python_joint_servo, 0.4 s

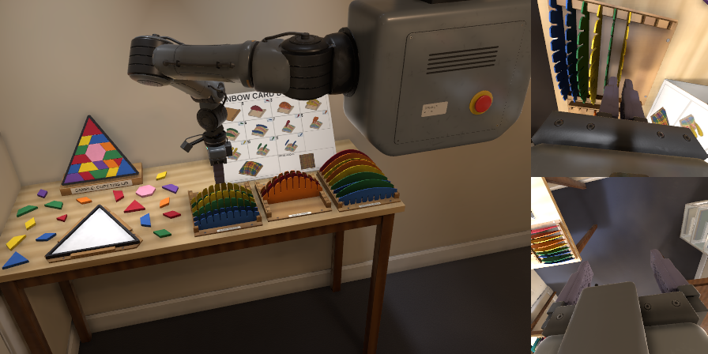R joints -26 136 17 101 -65 36 127, 465 -437 411, 0 0 -100, 0 -100 0, 94. L joints 92 61 -124 99 -57 -4 36, 426 397 98, 0 0 -100, 100 -2 0, 10. Torso joints 655. Base. Camera -777 506 840, 83 -18 -53, -23 -97 -4
right.servo_j([-0.449, 2.366, 0.302, 1.761, -1.131, 0.630, 2.213])
right.gripper.move(0.094)
left.servo_j([1.600, 1.065, -2.170, 1.736, -0.999, -0.072, 0.628])
left.gripper.move(0.010)
torso.move(0.655)
base.move(0.000, 0.000, 0.000)

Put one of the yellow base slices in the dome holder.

right.servo_j([-0.446, 2.368, 0.302, 1.760, -1.133, 0.633, 2.212])
left.servo_j([1.499, 1.046, -2.119, 1.684, -0.964, -0.100, 0.600])
torso.move(0.653)
